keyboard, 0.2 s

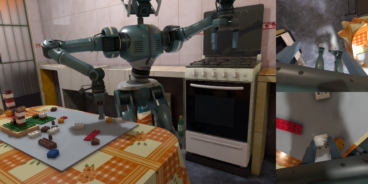R -207 341 979, 0 100 -1, -23 1 97, 30. L 402 37 972, 0 100 0, -93 0 -37, 110. Base. Camera 411, -1 23 97, 100 6 0

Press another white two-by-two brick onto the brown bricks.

R> a32 r25 w12 e3 x30
